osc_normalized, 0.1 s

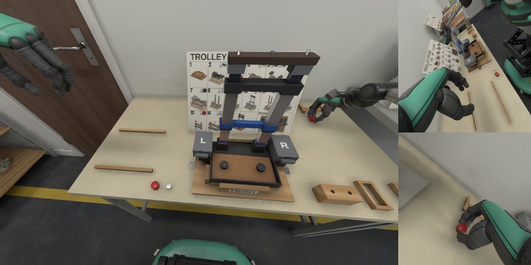R 676 -458 783, 0 0 -100, 100 0 0, 17, tips 15 30 124, 24 62 125, 6 61 125, -10 41 58, -21 41 52. L 408 335 1061, 0 0 -100, -17 99 0, 38, tips 15 -20 125, 24 -73 125, 7 -74 126, -10 -40 66, -21 -39 60. Base. Head 5 35. Camera 191 8 1194, 66 7 -75, 9 -100 -2

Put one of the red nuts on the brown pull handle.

[-0.002, 0.000, 0.041, 0.000, 0.000, 0.000, 0.96, 0.000, -0.007, 0.000, 0.000, 0.000, 0.000, 0.000, 0.007, 0.001, -0.006, 0.005, -0.001, 0.000, 0.000, 0.000, 0.000, 0.000, 0.000, 0.000, 0.000, 0.000, 0.20, 0.000, 0.000, 0.000, 0.000, 0.000, 0.000, 0.000, 0.000, 0.000, 0.000, 0.000, 0.000, 0.000, 0.000, 0.000, 0.000, 0.000, 0.000, 0.000, 0.000]
